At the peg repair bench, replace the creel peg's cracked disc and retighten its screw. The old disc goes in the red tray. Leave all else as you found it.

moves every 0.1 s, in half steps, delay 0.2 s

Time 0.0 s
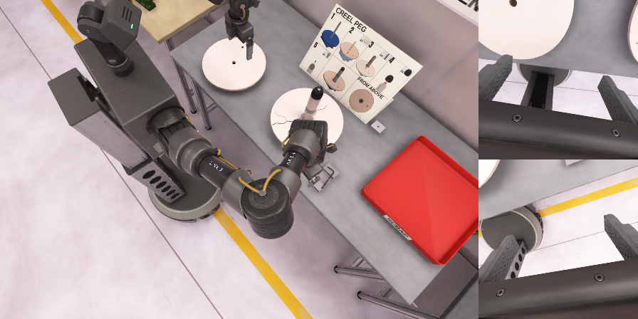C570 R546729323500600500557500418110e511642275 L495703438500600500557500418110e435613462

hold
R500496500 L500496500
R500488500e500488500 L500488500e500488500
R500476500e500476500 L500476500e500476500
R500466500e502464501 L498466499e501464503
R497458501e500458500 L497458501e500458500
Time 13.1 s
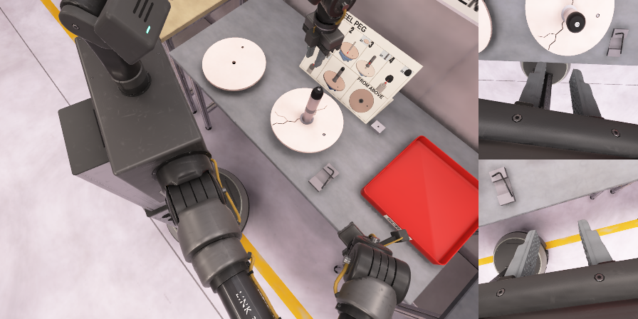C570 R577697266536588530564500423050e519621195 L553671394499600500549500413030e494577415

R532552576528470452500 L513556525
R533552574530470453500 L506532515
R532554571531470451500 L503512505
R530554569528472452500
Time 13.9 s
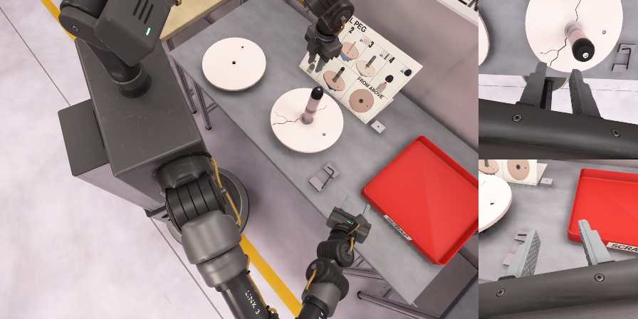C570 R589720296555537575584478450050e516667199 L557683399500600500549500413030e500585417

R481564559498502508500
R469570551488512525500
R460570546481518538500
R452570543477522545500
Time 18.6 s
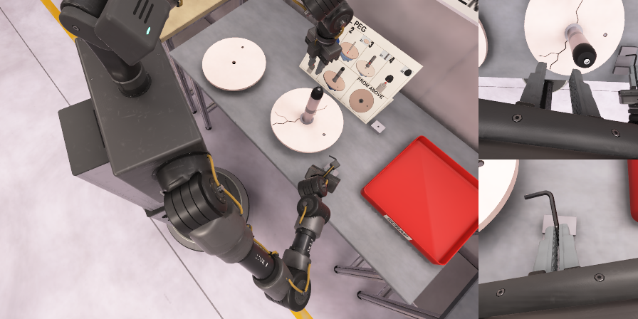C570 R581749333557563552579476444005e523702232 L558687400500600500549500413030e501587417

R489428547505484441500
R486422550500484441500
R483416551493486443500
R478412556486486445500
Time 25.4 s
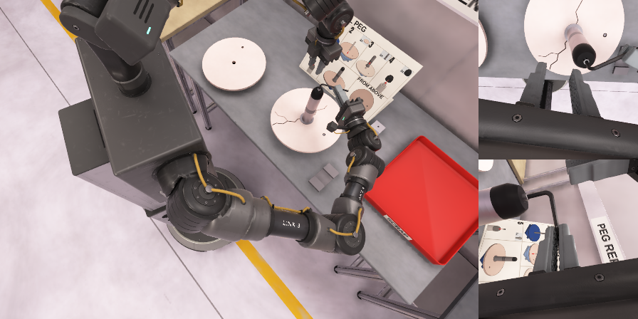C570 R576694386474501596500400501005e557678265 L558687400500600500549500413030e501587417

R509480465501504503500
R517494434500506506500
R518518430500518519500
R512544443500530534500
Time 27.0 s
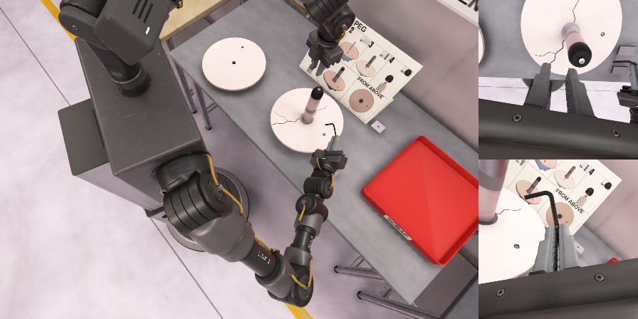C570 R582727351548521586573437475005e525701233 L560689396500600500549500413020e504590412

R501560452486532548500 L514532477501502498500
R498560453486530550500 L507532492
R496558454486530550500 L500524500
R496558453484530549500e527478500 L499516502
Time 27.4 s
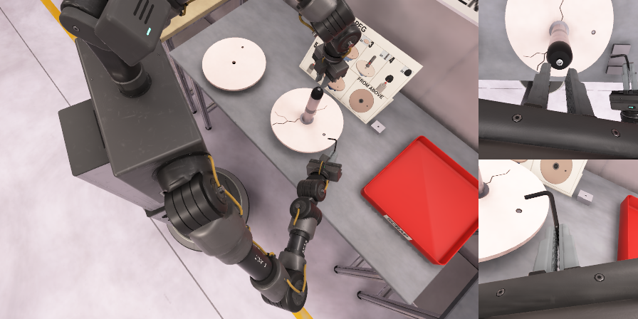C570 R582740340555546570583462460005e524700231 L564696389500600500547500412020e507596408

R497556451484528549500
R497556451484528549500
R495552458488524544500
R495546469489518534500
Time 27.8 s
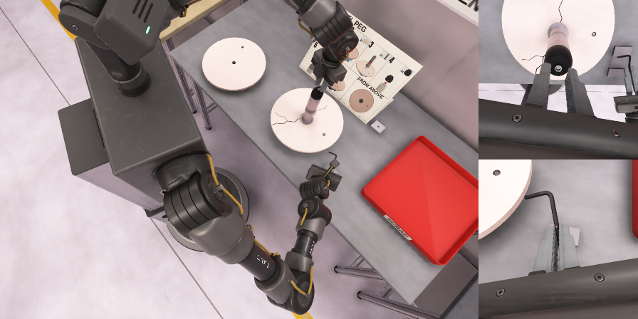C570 R581753330547571553582487445005e530696232 L564698390500600500547500412020e508598408

R497540482493510521500
R497534495497504510500
R496530499
R498528499
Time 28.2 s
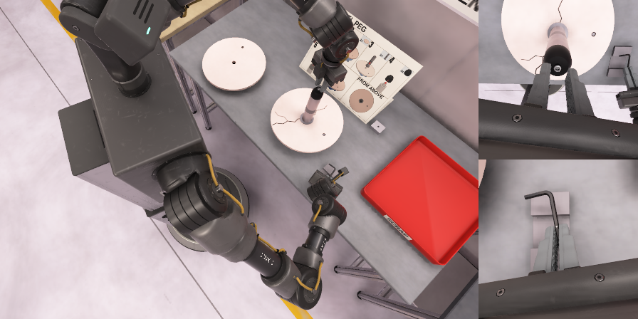C570 R581762325536583543577500436005e532697235 L564698390500600500547500412020e508598408

R500522500
R499512502
hold
hold
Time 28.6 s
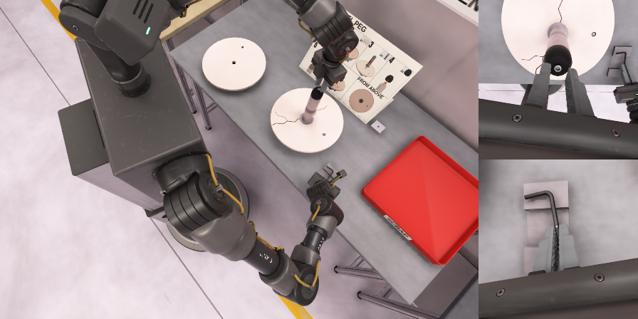C570 R581767325536583543577500436005e531699236 L564698389500600500547500412020e508598408

R500500500
hold
R500500500500500500523 L500502500
L500508500
L500516500
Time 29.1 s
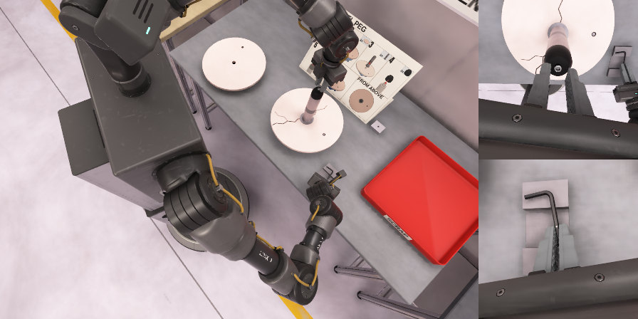C570 R581768325536583543577500436008e530699236 L564699390500600500547500412020e508598408

L498520499
L500518500500500500480
L500510500
hold
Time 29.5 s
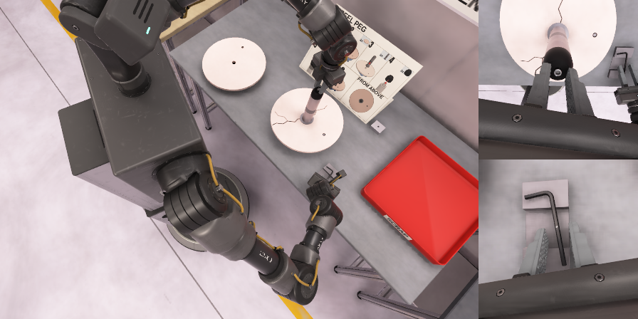C570 R581768325536583543577500436028e530699237 L564702390500600500547500412020e509600408

hold
hold
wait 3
R498498499 L500500500500492500500
R496486494503500497500 L500500500500450500500
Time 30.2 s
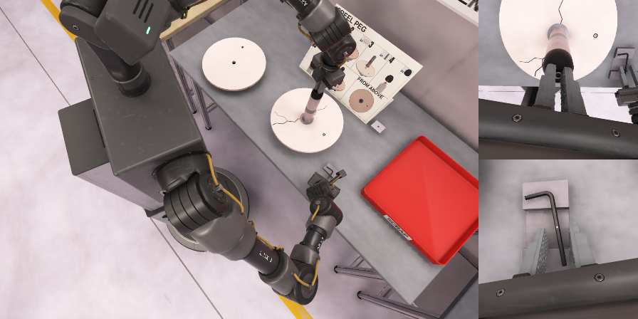C570 R581768325536583543577500436028e530699237 L564703390500600500547500412009e509600408

R491470489506500494508 L500500500498406499500
R485448481514500490500 L500500500498384499500e508536534
R479430474520500483500 L500500500500376500500
R479428474525500481500 L501500498500374500500
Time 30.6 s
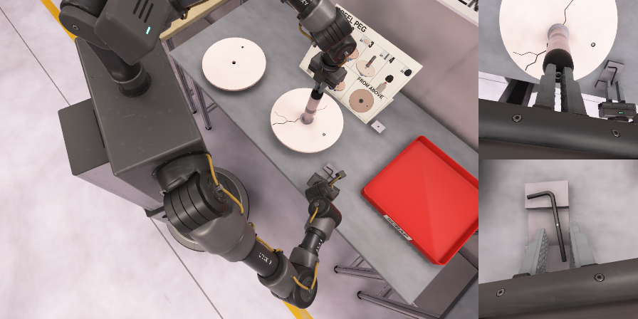C570 R579764323538580546577500436036e528697230 L564703390500600500580500441009e510604412

R481440479525500481500 L501500498498376499500
R490466486515500486500 L501500498498378499500
R497486495 L501500498498378499500
L501500498500376500500
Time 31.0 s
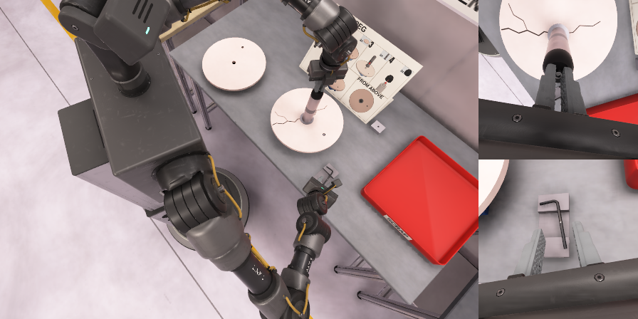C570 R575750318548567557577500436036e520692218 L564703390500600500596500526009e511611416

L503500499500376500500
L502500501500376500500e501510504
L502500501500376500500e499500502
L502500501500376500500e501498498
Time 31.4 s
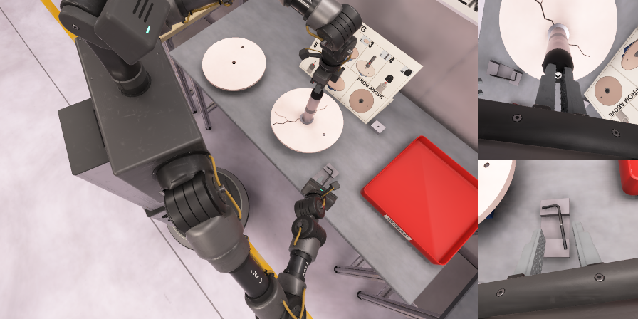C570 R575749318549565558577500436036e520692218 L564703390500600500539500592009e512616417

L502500501500378500500e497494501
L502500501501378498500e500498500
L502500501502376501500e501502498
L502500501500376500500e501500498
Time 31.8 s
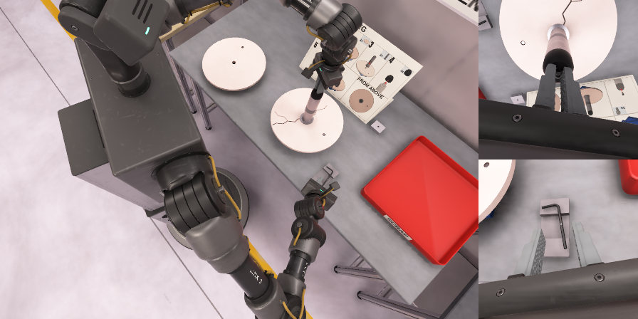C570 R575749318549565558577500436036e520692218 L564702389500600499453500588009e512615418

L502500501500376500500e498494499
L502500501500376500500e500500500
L501500503500378500500e502504501
L501500503500376500500e500498500
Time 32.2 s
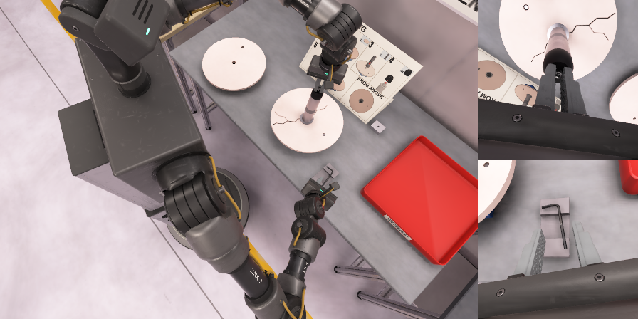C570 R575749318549565558577500436036e520692218 L564702389500600500402500518009e512615418

L499500502500376500500e501498498
L499500502500378500500e501498498
L499500502500378500500e500498500
L499500502500376500500e503504499
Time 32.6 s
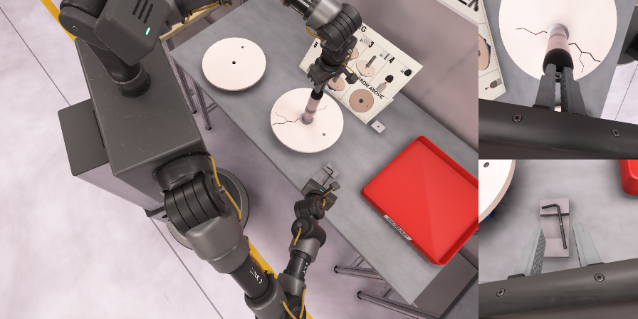C570 R575750318549565558577500436036e520692218 L564702389500600500425500434009e512615418

L499500502500376500500e500500500
L500500500499376502500
L500500500499386502500
L500500500500428500500
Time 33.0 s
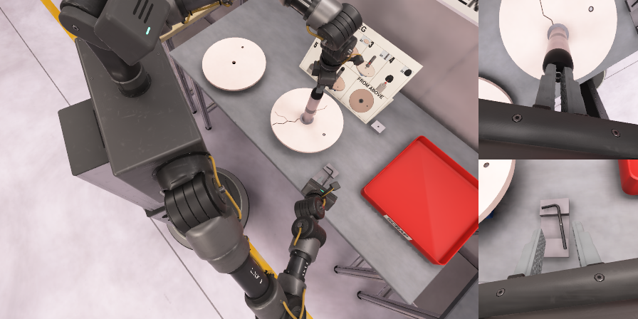C570 R575749318549565558577500436036e520692218 L564702390500600500505500400009e512616418

L500500500500472500500
hold
hold
L500500500500500500514
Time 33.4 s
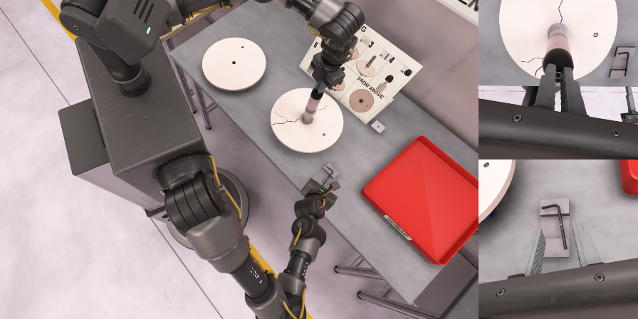C570 R575749318549565558577500436036e520692218 L564702390500600500547500412009e512619418

L500500500500500500509
hold
hold
L498500499500508500500
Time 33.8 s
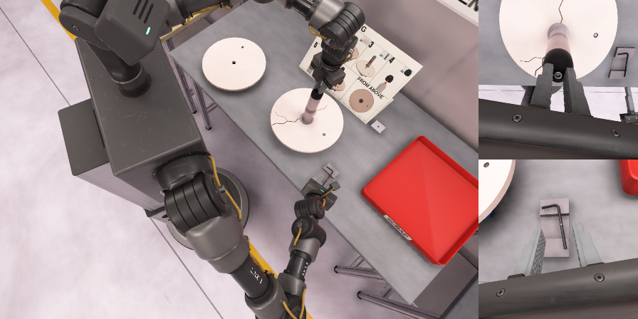C570 R575749318549565558577500436036e520692218 L564702390500600500547500412021e512619418

L498500499500550500500e496482499
L500500500500594500500
L500498500501616498500
L500500500498620499500
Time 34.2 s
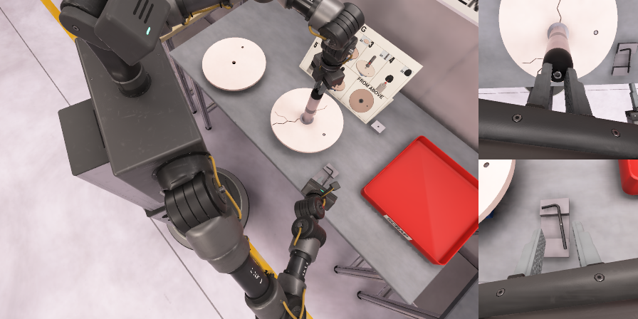C570 R575749318549565558577500436036e520692218 L564703390500600500525500403018e512616417

L499498502500620500500e495470490
L499500502500622500500
L498498499500622500500
L500498500500622500500
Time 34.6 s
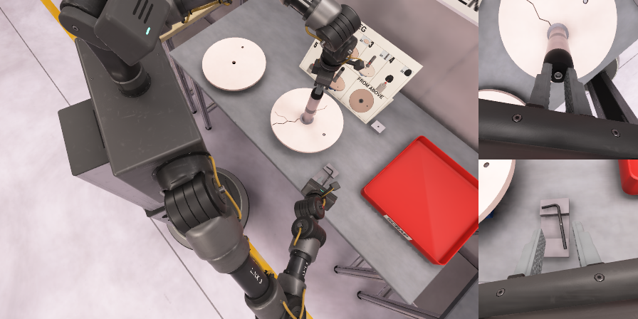C570 R575750318549565558577500436036e520692218 L564702390500600500442500418018e511610415

L500500500500618500500e497490497
L500500500500620500500e499502502
L499500502500622500500e501504504
L500500500498620499500e501504504
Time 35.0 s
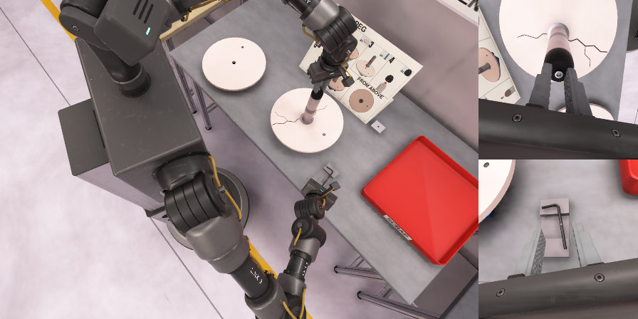C570 R575749318549565558577500436036e520692218 L564702389500600500400500493018e511608414

L500500500500622500500e499500502
L500500500500622500500e499496497
L500498500500622500500e499496497
L498500499500620500500e499502502
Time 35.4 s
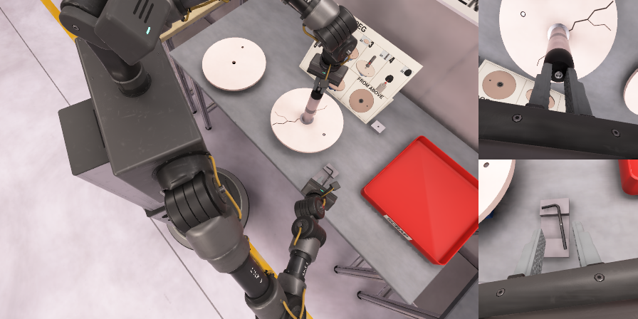C570 R575749318549565558577500436036e520692218 L564702390500600500431500572018e511608414

L500500500500620500500e499502504
L500500500498620499500e499500502
L499500502500620500500e499500502
L499500502500620500500
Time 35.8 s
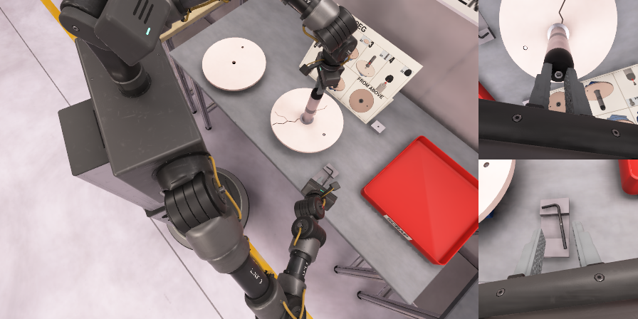C570 R575749318549565558577500436036e520692218 L564702389500600500512500599018e511608414

L500498500500620500500e498496499
L499500497500622500500e499502504
L500500500498620499500e501504504
L499500502500622500500e499500504
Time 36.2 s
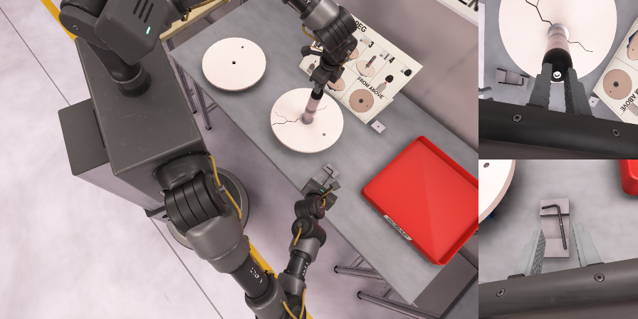C570 R575750318549565558577500436036e520692218 L564702389500600500584500555018e511608414

L499500502500620500500
L500500500500620500500
L501498498500620500500
L498498499500616500500e496480486
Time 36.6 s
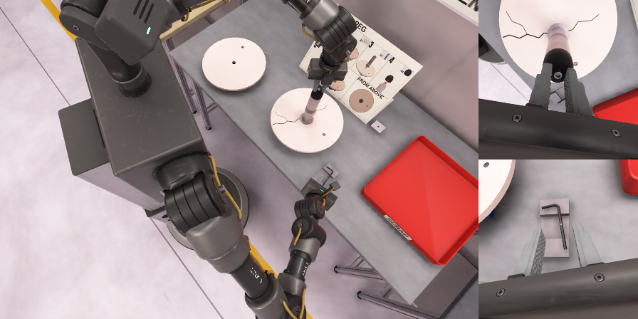C570 R575750318549565558577500436036e520692218 L564703390500600500596500471018e510606413

L498500499500586500500
L499500502500552500482e495480482
L499500502500524500500
L499498502500508500500
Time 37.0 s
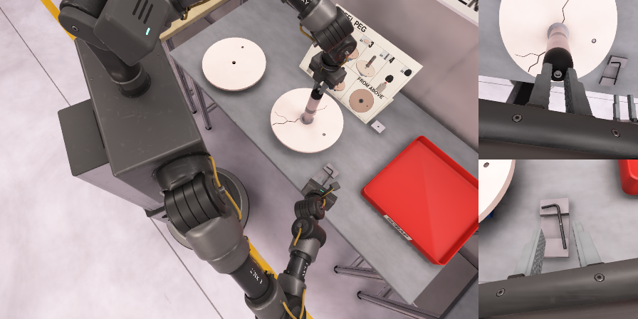C570 R575749318549565558577500436036e520692218 L564702389500600500553500415018e509602409

hold
L500500500500492500500
L500500500500450500500
L500500500500404500500
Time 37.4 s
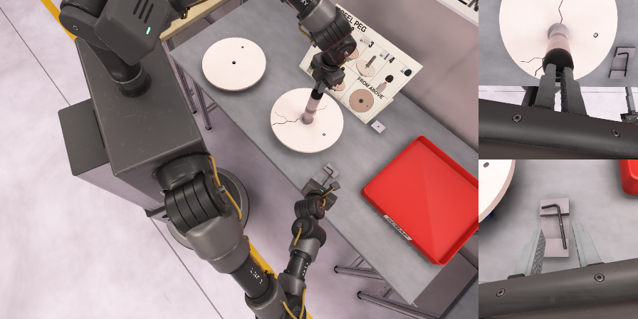C570 R575750318549565558577500436036e520692218 L564702390500600500547500412009e509601408

L500500500498382499500e508532528
L500500500498378499500
L500500500500376500500
L500500500500378500500
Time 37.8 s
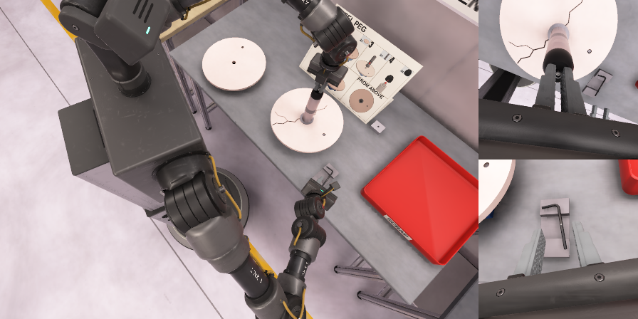C570 R575750318549565558577500436036e520692218 L564702390500600500592500461009e510606413

L500500500500378500500
L500500500500376500500
L500500500500378500500
L500500500500378500500e503524509
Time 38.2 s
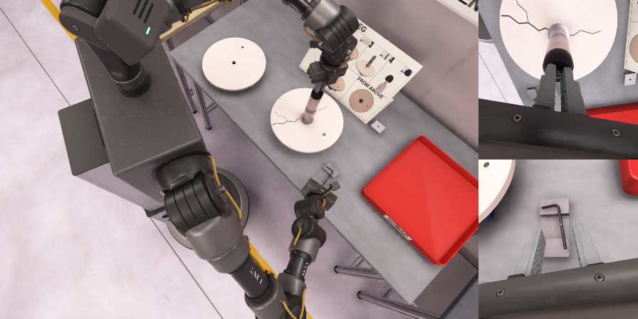C570 R575749318549565558577500436036e520692218 L564702390500600500588500547009e511612416

L500500500501376498500e501506504
L502500501501378498500e499500502
L502500501500376500500e500502500
L502500501500376500500e500502500
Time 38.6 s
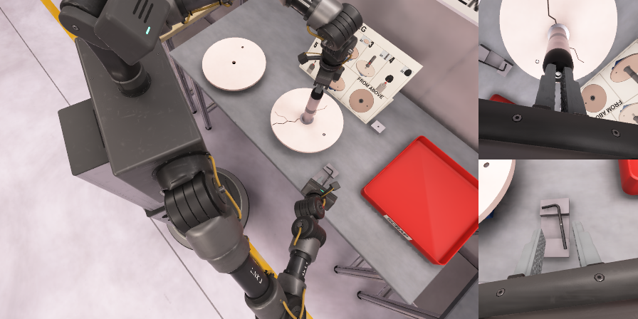C570 R575749318549565558577500436036e520692218 L564702390500600500518500598009e512615418

L502500501500378500500e501498498
L502500501500376500500e500500500
L502500501500376500500e500500500
L502500501500378500500e500500500
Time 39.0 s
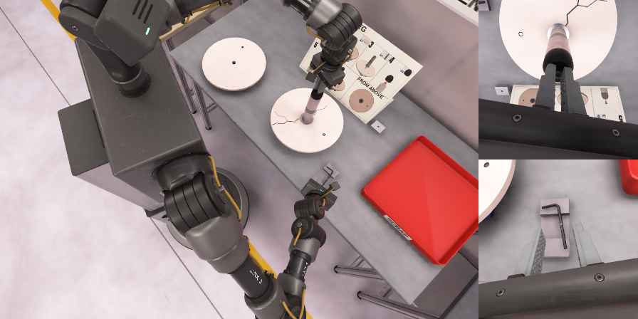C570 R575749318549565558577500436036e520692218 L564702389500600500434500575009e512615418

L502500501500378500500e498494499
L500500500500376500500e501500498
L500500500502376501500e501502496
L500500500500376500500e500498500
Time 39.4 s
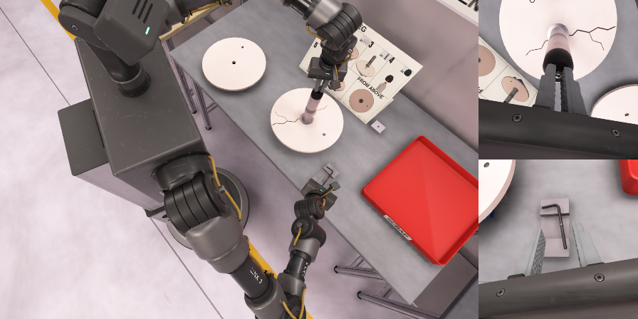C570 R575750318549565558577500436036e520692218 L564702389500600500400500496009e512615418

L500500500500376500500e500500500
L500500500500378500500e501500498
L500500500500376500500e500500500
L500500500500378500500e500500500
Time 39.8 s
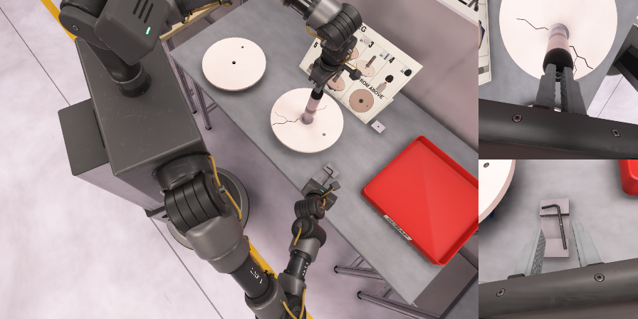C570 R575749318549565558577500436036e520692218 L564702390500600500442500419009e512615417

L500500500500378500500
L500500500500386500500
L500500500498426499500
L500500500498472499500
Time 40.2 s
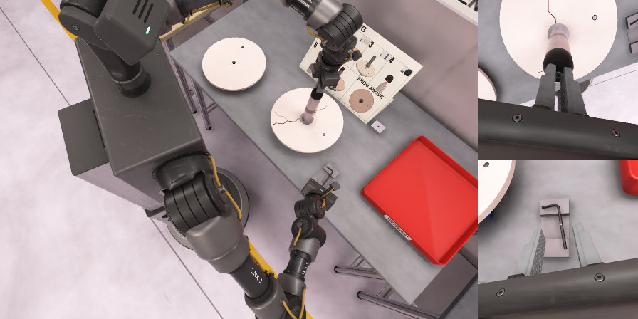C570 R575750318549565558577500436036e520692218 L564702390500600501526501404009e512618418

hold
hold
L500500500500502500514
L500500500500500500508e499492497
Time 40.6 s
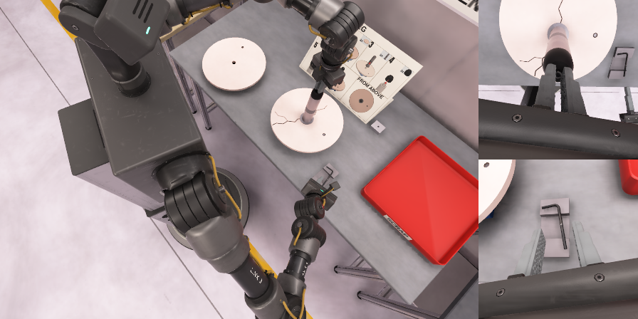C570 R575749318549565558577500436036e520692218 L564702390500600500547500412009e512619419

L500500500500500500500
hold
R500500500 L500498500500508500500
L500500500500548500500
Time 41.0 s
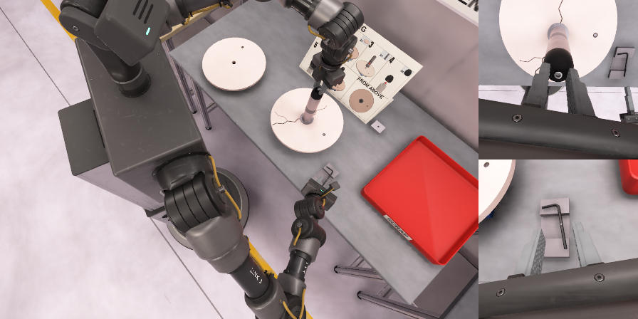C570 R575749318549565558577500436036e520692218 L564702390500600500547500412017e512618418

L500500500500594500500
L498500499500616500500
L498498499500620500500e494468492
L500498500500622500500
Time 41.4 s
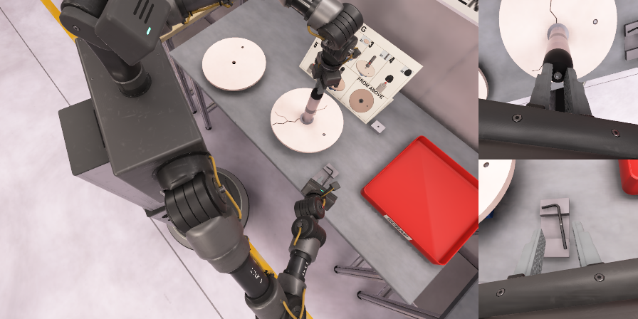C570 R575750318549565558577500436036e520692218 L564702389500600500493500400017e512615417

L499500502500622500500
L498500499500620500500
L499498502500620500500
L499500502500620500500e499494497
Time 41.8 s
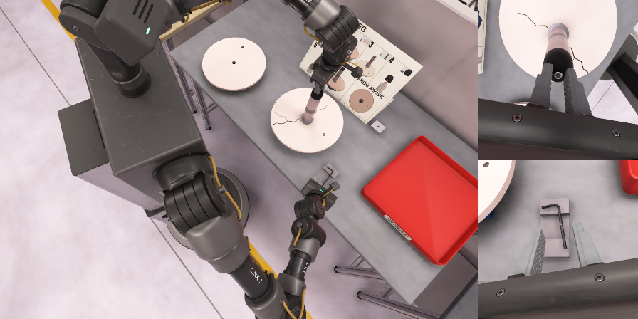C570 R575750318549565558577500436036e520692218 L564702389500600500418500442017e511609415

L500500500500620500500e499502504
L500500500498620499500e499500502
L499500502500620500500e498496499
L500500500500622500500e500500500
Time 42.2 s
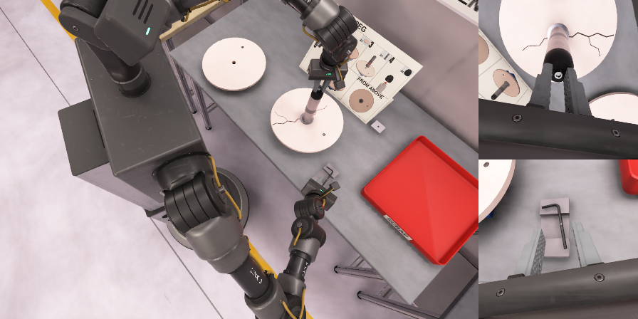C570 R575750318549565558577500436036e520692218 L564702390500600500403500525017e511608414

L501500498500620500500e500500500
L500500500500620500500e499500502
L500500500500622500500e500502500
L500498500500622500500e497498503
